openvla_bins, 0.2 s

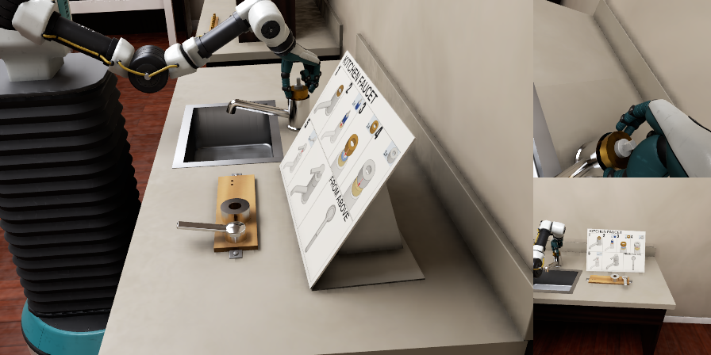R 84 -225 1385, 5 86 50, 79 -34 51, 52, tips 15 13 124, 24 80 126, 6 80 126, -10 40 65, -21 39 59. Base. Camera 608, -4 -86 -50

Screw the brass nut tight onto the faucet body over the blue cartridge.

128 128 128 125 86 104 112 128 129 128 128 127 128 128 126 129 128 128 128 128 128 128 128 128 128
